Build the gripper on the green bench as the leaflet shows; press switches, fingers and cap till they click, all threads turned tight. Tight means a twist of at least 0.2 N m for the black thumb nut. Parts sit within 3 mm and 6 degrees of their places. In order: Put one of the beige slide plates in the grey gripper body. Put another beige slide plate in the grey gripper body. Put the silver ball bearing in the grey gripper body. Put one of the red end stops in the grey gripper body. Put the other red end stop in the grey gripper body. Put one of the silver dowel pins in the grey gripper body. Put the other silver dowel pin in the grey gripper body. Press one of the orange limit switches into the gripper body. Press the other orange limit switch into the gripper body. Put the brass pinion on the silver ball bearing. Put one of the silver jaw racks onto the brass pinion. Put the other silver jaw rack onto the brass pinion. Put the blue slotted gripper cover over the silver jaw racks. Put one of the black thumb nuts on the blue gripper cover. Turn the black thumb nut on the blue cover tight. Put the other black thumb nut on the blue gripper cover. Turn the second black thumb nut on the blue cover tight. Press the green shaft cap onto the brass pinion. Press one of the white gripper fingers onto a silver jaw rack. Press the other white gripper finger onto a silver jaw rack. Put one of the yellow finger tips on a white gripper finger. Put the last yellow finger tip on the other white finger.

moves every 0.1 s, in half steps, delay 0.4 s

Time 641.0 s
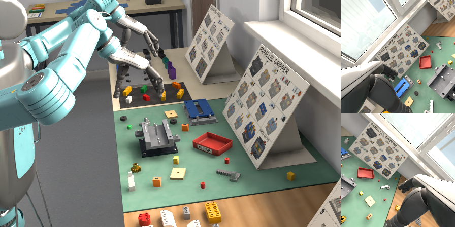C525 R468620544500600500600500502096t515488623i521606624m504606625e428591474 L462620631500600499400500498096t515512623i521394624m504394625e405603689

hold
B505501503
B517502509
B532504517
B544506524
B551508528
B553508529
B549507526
B540506521
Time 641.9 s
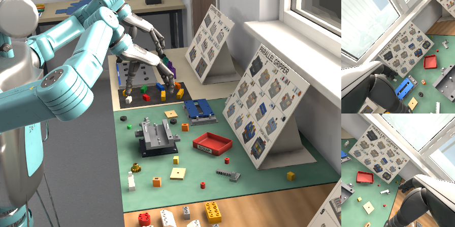C525 R481620552500600500600500507096t515488623i521606624m504606625e445591480 L472620639500600500400500493096t515512623i521394624m504394625e412603694

B527504515
B511501507
hold
hold
hold
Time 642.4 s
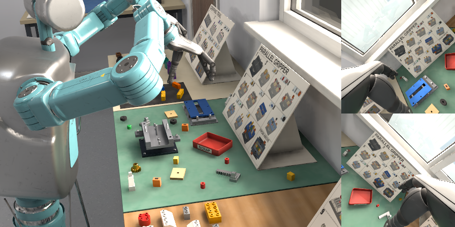C525 R507621571500600500599500516096t515488623i521606624m504606625e476591496 L489621656500600499401500484096t515512623i521394624m504394625e424603705

hold
hold
hold
hold
hold
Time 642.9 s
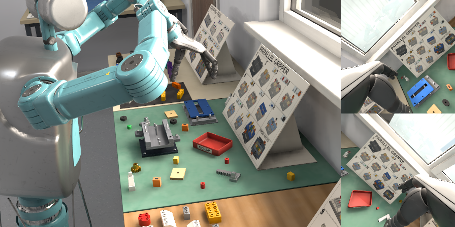C525 R507621571500600500599500516096t515488623i521606624m504606625e476591496 L489621656500600499401500484096t515512623i521394624m504394625e424603705

hold
R499502504502500500500
R497508510506500503500
R496514518511498508500e502508498
R493520525515498510500e503510496
R490524531520498513500e503512496
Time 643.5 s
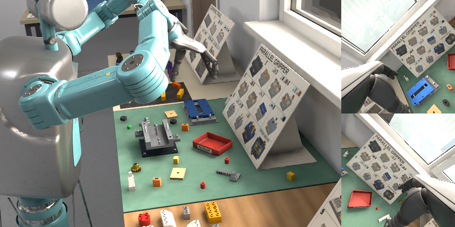C525 R507620571500600500599500516096t515488623i521606624m504606625e477591496 L489620656500600499401500484096t515512623i521394624m504394625e424603705

R485530538526498516500e503516494
R482530544530498520500e503520490
R477532549533500525500e505524493
R475530553538502529500e505526493
R468528556544504534500e504530488
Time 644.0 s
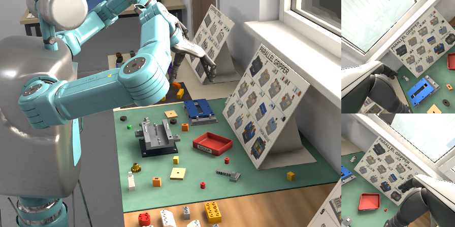C525 R504625577491599514598506518096t515488623i521606624m504606625e477594495 L489620656500600499401500484096t515512623i521394624m504394625e424603705

R464522558547506539500e503532490
R462516558549508543500e503534490
R464510558552510549500e503538490
R469502554553514555500e502540488
R472490547556518562500e500540488
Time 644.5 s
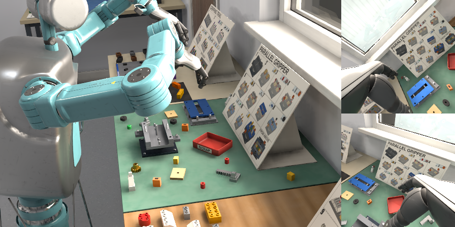C525 R496633593468583546594525522096t515488623i521606624m504606625e479601493 L489620656500600499401500484096t515512623i521394624m504394625e424603705

R476476541558522568500e498540486
R487460535560526581500e498538488
R501436524564530599500e497534492
R520416513561532615500e497526492
R540410501557530620500e499518496
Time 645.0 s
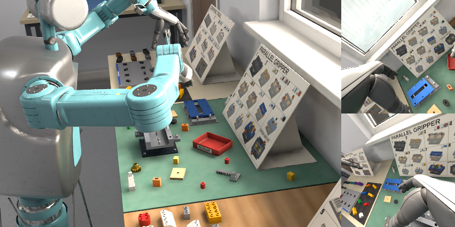C525 R487631609447528580577556530096t515488623i521606624m504606625e479611491 L489620656500600499401500484096t515512623i521394624m504394625e424603705

R558416491554528622500
R571428481552528622500
R579434468555528620500
R581432452559528615500
R579426434566528612500e495506491
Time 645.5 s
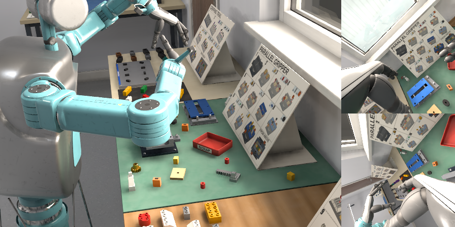C525 R493608613490444582515581557096t515488623i521606624m504606625e479618489 L489621656500600499401500484096t515512623i521394624m504394625e424603705

R567422418571526606500
R553430408573524601500
R535446404570522594500
R518470410565520591500e494500487
R506498424559514589500
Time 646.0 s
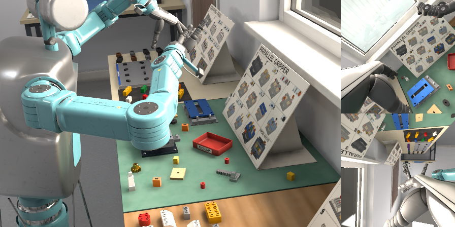C525 R517588598575446538470524592096t515488623i521606624m504606625e477618487 L489620656500600499401500484096t515512623i521394624m504394625e424603705

R501530446553508586500
R501560464547506587500e498522498
R501594478537506588500e499532504
R498622486525508588500e499536504
R492636487513510586500e497536504
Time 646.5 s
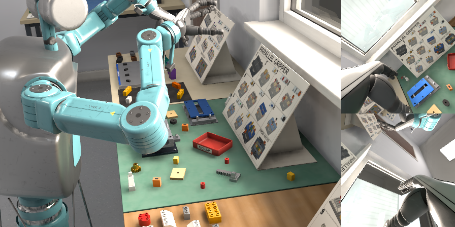C525 R525583575599514509499450586096t515488623i521606624m504606625e475618483 L489621656500600499401500484096t515512623i521394624m504394625e424603705

R480638483503512581500e496536503
R469630478498514574500e494532499
R461616477493514566500e496528501
R461596477490512557500e496524501
R460576479490510547500e496520503
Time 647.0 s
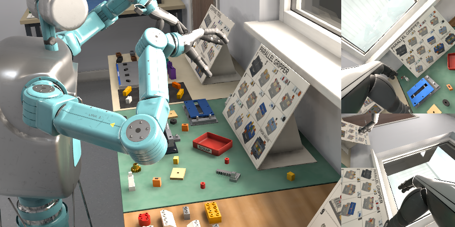C525 R522615569560579513550450570096t515488623i521606624m504606625e475628483 L489620656500600499401500484096t515512623i521394624m504394625e424603705

R464558481491508539500e496516501
R472542486492506529500e498512502
R481528491495504520500
R489514494497502510500
hold
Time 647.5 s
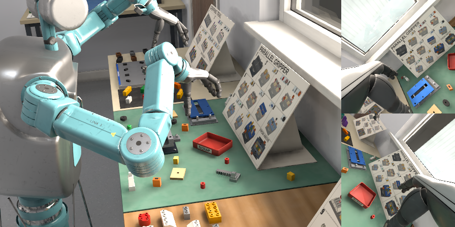C525 R510642563513599503575488565096t515488623i521606624m504606625e473634483 L489620656500600499401500484096t515512623i521394624m504394625e424603705

R500500500
hold
hold
hold
Li499500500m500510500
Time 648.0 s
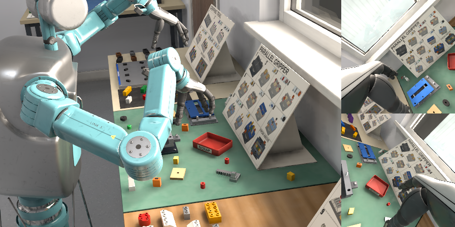C525 R506648561500600500578500563096t515488623i521606624m504606625e473635483 L489620656500600499401500484096t515512623i521394624m504394625e424603705

Li497500500m500534493
Li495500500m501555471
Li495500500m502550457
Lm502528461
hold
Lm500503491
Lm500500494
hold
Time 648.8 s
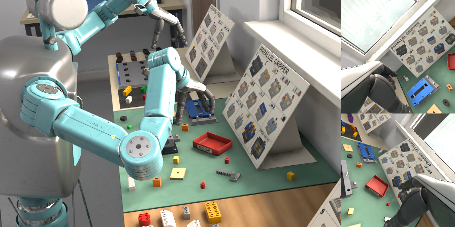C525 R506648561500600500578500563096t515488623i521606624m504606625e473635483 L489620656500600499401500484073t515512623i516395624m505453591e424603705

hold
hold
hold
hold
hold
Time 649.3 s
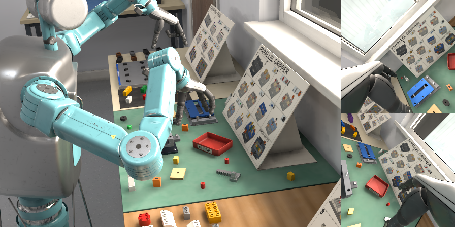C525 R506648561500600500578500563096t515488623i521606624m504606625e473635483 L489620656500600499401500484072t515512623i515395624m506456574e424603705

R518502498 L502508472500502500500t500496501i500510502
R539508495 L502520442500506500500t500490501i500515501
R557518493502500500500 L503532416500508500500t500489501i500516497
R565528495 L503540404500510500500t500488500i500512491
R563538494 L503546398500510500500t500490496i500512484
R553544495 L503550398500510498500t500488489e563504448
R535540497 L501552399498510498500t500488483i500503492e560506443
R516532498 L501552401498510500500t501490491i500501499e559510439
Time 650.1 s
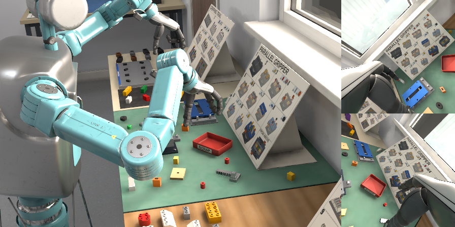C525 R515650560500600500578500563096t515488623i521606624m504606625e473636485 L489625642500600500401500488053t515502624i515412623m506456574e434603699

R506518499 L503554402500510500500t500492501i502509497m500500498
L503558402500510500500t500499498i500501499m500501500
L503560402498510498500t499498498i500502499
L503562404498510498500t500502495i499495500m500500501
L502562406500510500500t500502496e539526422
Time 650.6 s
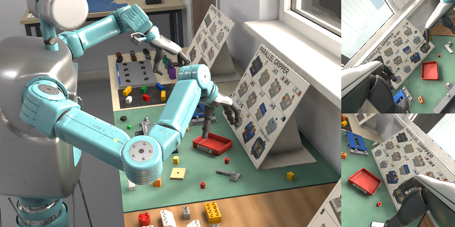C525 R525660559500600500578500563096t515488623i521606624m504606625e472640486 L490639615500600500400500497030t516484611i516422609m506456574e451606683

L502564407500510500500t500502497i500498500e533526422
L502566407498510498500e526534423
L502568409498510498500e520538422
L502570411498508498500e514540423
L503574416498508498500e508542424
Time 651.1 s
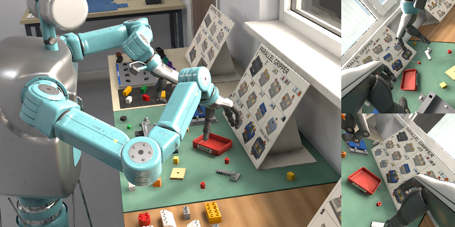C525 R525660559500600500578500563096t515488623i521606624m504606625e473640486 L491655589500600500400500506029t516484608i516422607m506456574e462613662

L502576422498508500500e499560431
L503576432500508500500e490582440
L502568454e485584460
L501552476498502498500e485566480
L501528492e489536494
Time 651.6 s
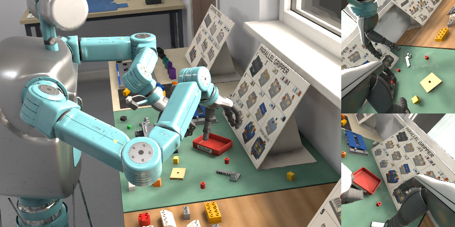C525 R525660559500600500578500563096t515488623i521606624m504606625e472640485 L492675566501600500401501514030t516484607i516422608m506456574e466625641

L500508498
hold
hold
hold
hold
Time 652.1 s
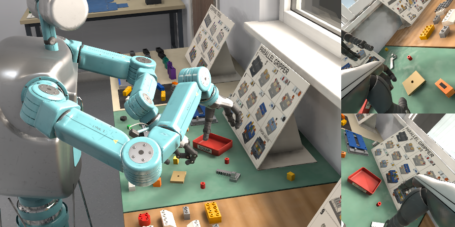C525 R525660559500600500578500563096t515488623i521606624m504606625e472640485 L492688557502600500402502517030t516484607i516422608m506456574e463638635

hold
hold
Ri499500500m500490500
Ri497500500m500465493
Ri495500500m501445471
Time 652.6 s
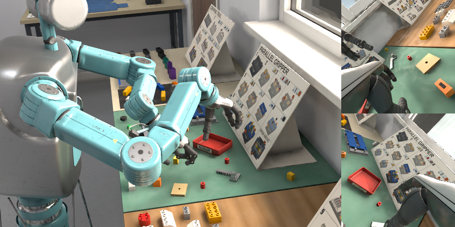C525 R525660559500600500578500563096t515488623i521606624m504606625e472640485 L492688557502600499402502517030t516484607i516422608m506456574e463638635

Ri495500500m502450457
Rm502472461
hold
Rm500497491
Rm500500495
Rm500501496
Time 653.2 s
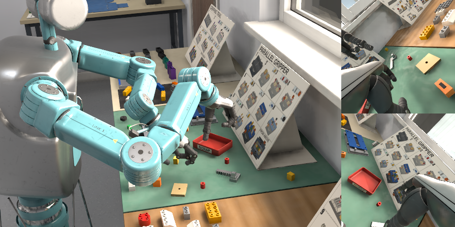C525 R525660559500600500578500563072t515488623i516605624m506545586e472640485 L492688557502600499402502517030t516484607i516422608m506456574e463638635

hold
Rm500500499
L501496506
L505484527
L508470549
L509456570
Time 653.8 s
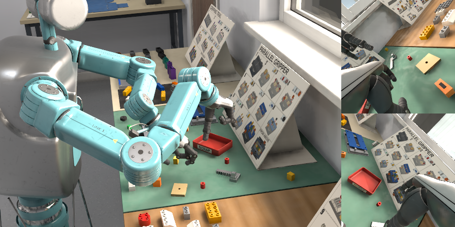C525 R525660559500600500578500563072t515488623i515605624m506544575e472640485 L492688557502600499402502517030t516484607i516422608m506456574e463638635

L511450584
L512446590502500502500e497466586
L512446592e491462586
L512446592e482466586
L514448593e475468583
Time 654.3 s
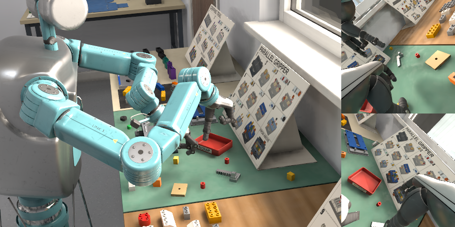C525 R525660559500600500578500563072t515488623i515605624m506544574e472640485 L493680569502600499402502517030t516484607i516422608m506456574e463635649

L514450593e469470581
L514450593e463470578
L512452594
L512452594
L514454595502500502500
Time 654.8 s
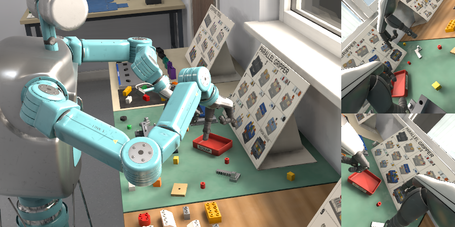C525 R525660559500600500578499563072t515488623i515605624m506544574e472640485 L497666593502600499402502517030t516484607i516422608m506456574e458626672

L513454597
L513456597
L513460599
L515462599e448480546
L515468599
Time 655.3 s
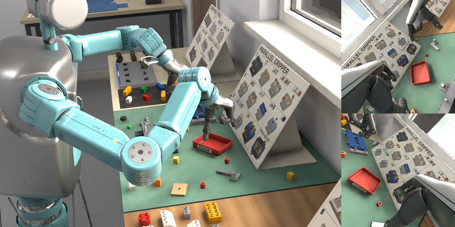C525 R525660559500600500578500563072t515488623i515605624m506544574e472640485 L500653619501600500402501518030t516484607i516422608m506456574e445620691

L514478595
L511492582500500502500
L507510557
L504522531
L502516512
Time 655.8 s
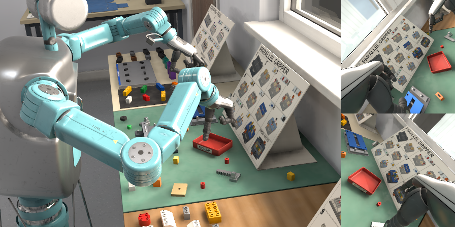C525 R525660559500600500578500563072t515488623i515605624m506544574e472640485 L504643645501600500402501518030t516484607i516422608m506456574e431616702

hold
L500500500
hold
hold
hold
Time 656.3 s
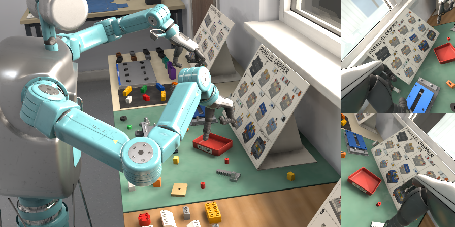C525 R525660559500600500578500563072t515488623i515605624m506544574e472640485 L505645656500600500402500518030t516484607i516422608m506456574e427618705

hold
R500502500 L500502500
Re496494499 Le496492499
R500502500e490486501 L500502500e494486499
Re486482500 L500500500e492480497
Re484480502 Le490478497
Re484478502 Le491476495
Re484474502 Le491476495
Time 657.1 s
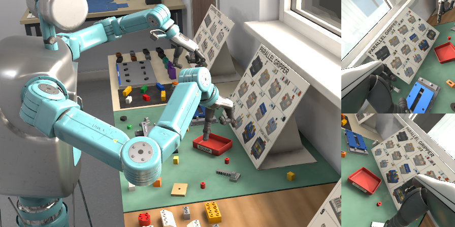C525 R525660559500600500578500563072t515488623i515605624m506544574e472639485 L505645656500600500402500518030t516484607i516422608m506456574e427616705

Re484476502 L500500500e491476495
R500500500e486478502 Le491478495
R500500500e488482502 L500500500e492482497
Re492488501 L498498498e494488497
hold
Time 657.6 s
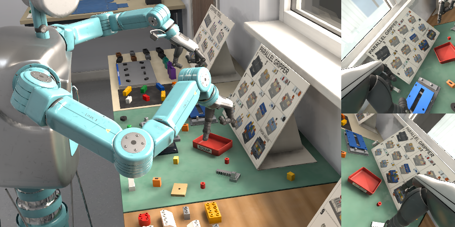C525 R525660559500600500578500563072t515488623i515605624m506544574e467633486 L505645656500600500402500518030t516484607i516422608m506456574e424610704

L500500500
hold
hold
hold
hold
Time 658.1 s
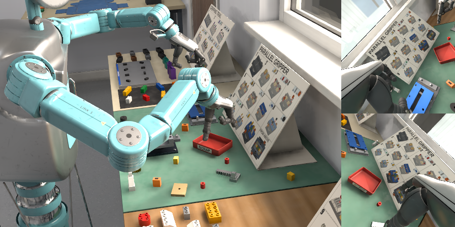C525 R525661559500600500578500563072t515488623i515605624m506544574e465630486 L505646656500600500402500518030t516484607i516422608m506456574e423607703

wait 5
R491500491500506500500t500501500i500495501
R480502481500514500500t500506502i500488502
R469506472500522500500t500511501i500484498
R462510467500526500500t500514500i500486494
R459514462500530500500t500512498i500488487
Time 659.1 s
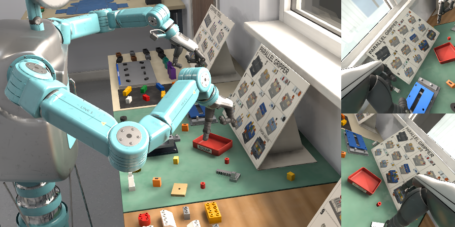C525 R525660559500600500578500563072t515488623i515605624m506544574e465630485 L505645656500600500402500518030t516484607i516422608m506456574e423607703

R459518460500530500500t500509494i501490485
R459520460500530500500t500510487i500496492
R459522462500530500500t500511485i500498496
R457526462500530500500t500509497i500495498m500500499
R457530460500530500500t499498502i500498498m501500500
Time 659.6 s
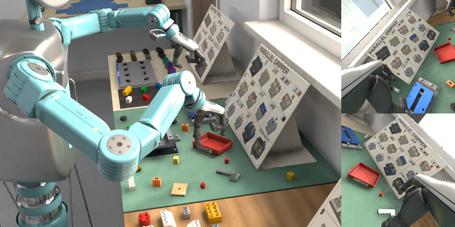C525 R516663550501600501590499543044t515504623i515582616m506544574e458633476 L505645656500600500402500518030t516484607i516422608m506456574e423607703

R459532460500530502500t500500497i500501500
R459534462498532502500i500502499
R459540462498532500500
R459544462500530500500t500501497i500500499m499500500
R463550463500526500500
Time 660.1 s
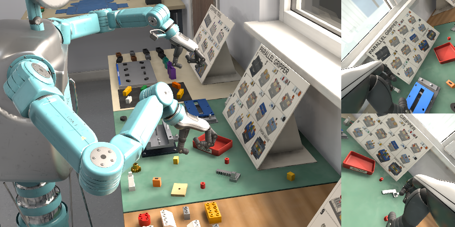C525 R504670540502600501599498516031t515514614i516576608m506544574e448635468 L505645656500600500402500518030t516484607i516422608m506456574e423607703

R468552469498522500500e474506486
R478546481498516500500
R489536490500508500500
R494522497
hold
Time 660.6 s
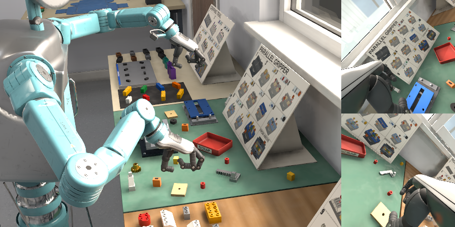C525 R494681530502600500599498489030t516516607i516578607m506543574e440638464 L505645656500600500402500518030t516484607i516422608m506456574e423607703

R500500500
hold
R502502500
R500516500500502500500
R500530500
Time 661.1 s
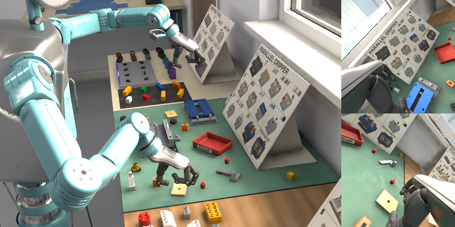C525 R491688528502600500599498484030t516516607i516578607m506543574e438639463 L505645656500600500402500518030t516484607i516422608m506456574e423607703

R500532500
R500526500
R500514500
hold
hold
hold
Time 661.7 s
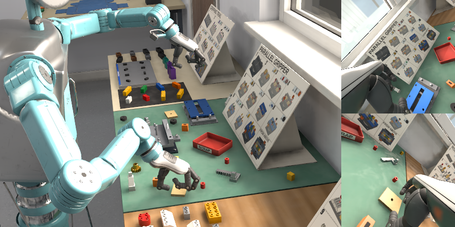C525 R491693528502600500599498483030t516516607i516578607m506543574e437642464 L505645656500600500402500518030t516484607i516422608m506456574e423607703

Rt501505499i501495500
hold
Ri501495500
Rt500503500i500495500
Rt500501500i499500500
Ri500499499
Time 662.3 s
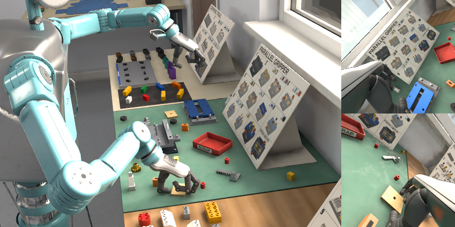C525 R491694528502600500599498483025t517519606i517574607m506543574e437642464 L505645656500600500402500518030t516484607i516422608m506456574e423607703

Rt500502500i501497499m500500497
Rt500503499i501495498
R500492500m500500497
R500476500t500505499i500494499m500500497
R500462500m500500497
R500458500m500500497
R500468500t501506498m501500497
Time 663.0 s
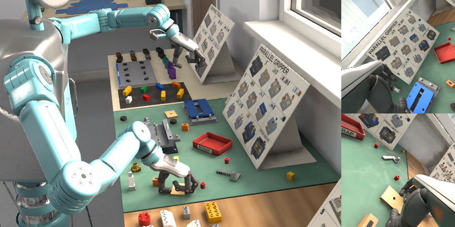C525 R491694528502600500599498483022t517521606i517572607m506544572e437642464 L505645656500600500402500518030t516484607i516422608m506456574e423607703

R500484500i501494498m501500497
hold
Rm500500497
hold
R499496506500496502500
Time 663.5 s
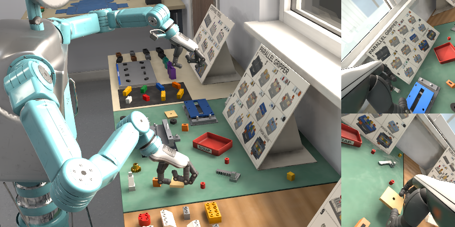C525 R491686528502600500599498483021t517521607i517571608m506544567e438639463 L505645656500600500402500518030t516484607i516422608m506456574e423607703

R498490516500486502500t499505499m500501498
R495484526500476500500
R494482533500470498500
R493480539500466500500
R492480543500464500500
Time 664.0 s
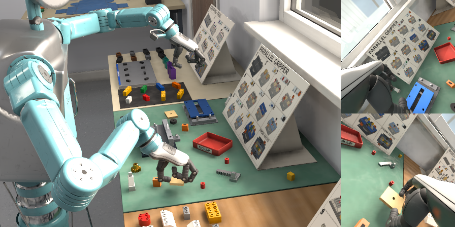C525 R491685529501600500599499487021t517521606i517571608m507544563e439639464 L505645656500600500402500518030t516484607i516422608m506456574e423607703

R492480541500462500500e516488502
R492480541500462500500e518486502
R492482541502464500500
R492482541502464500500
R492484541500462500500
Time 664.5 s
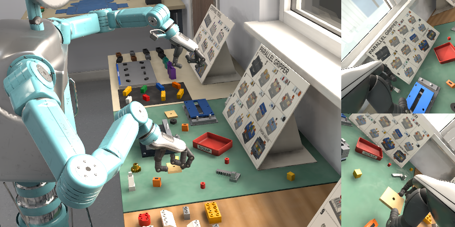C525 R489679540502600500598498519022t516521607i517571608m507545562e442637465 L505645656500600500402500518030t516484607i516422608m506456574e423607703

R492484541500462500500
R492484541502464500500
R492486541502464500500
R492486543502464500500
R494486544500462500500
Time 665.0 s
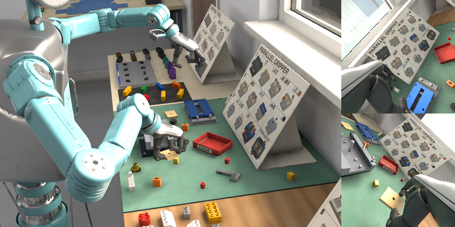C525 R487675551502600500586498551022t516521607i517571608m507545562e447636467 L505645656500600500402500518030t516484607i516422608m506456574e423607703

R492488541500462500500
R492490541502464500500
R492490541502464500500
R492490541500464500500
R492492541500464500500
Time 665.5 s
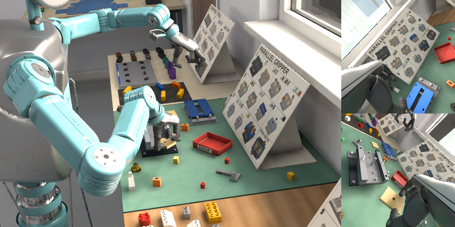C525 R485671562501600501563498577022t516521607i517571608m507545562e453635472 L505645656500600500402500518030t516484607i516422608m506456574e423607703

R492494543502462500500
R492494541502462500500
R492496541500464500500
R492498541500464500500
R492502541500464500500
